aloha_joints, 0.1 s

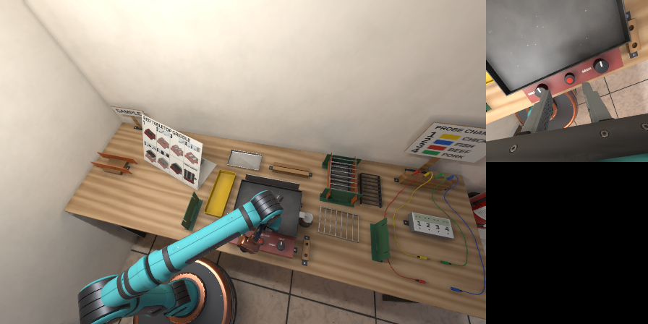R joints 42 -5 93 0 92 143, 466 -362 1071, 0 1 -100, -9 -100 -1, 45. Base. Camera 240 -417 1957, 46 24 -86, 35 -94 -7
[0.730, -0.083, 1.626, 0.003, 1.603, 2.500, 0.41, 0.000, 0.000, 0.000]

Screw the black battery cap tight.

done
